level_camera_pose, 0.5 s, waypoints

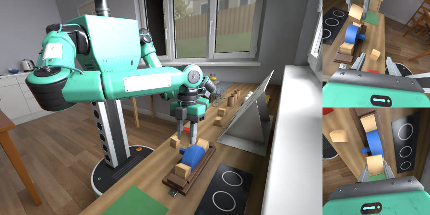R 63 297 451, -6 99 -14, 73 -5 -69, 39. L 93 315 639, -59 56 -58, -76 -17 62, 64. Base. Camera 430, -3 37 93, 100 8 0
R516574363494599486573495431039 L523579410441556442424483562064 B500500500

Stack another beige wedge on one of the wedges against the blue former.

R511580351476592469579500439029 L517586406439565455439498580064
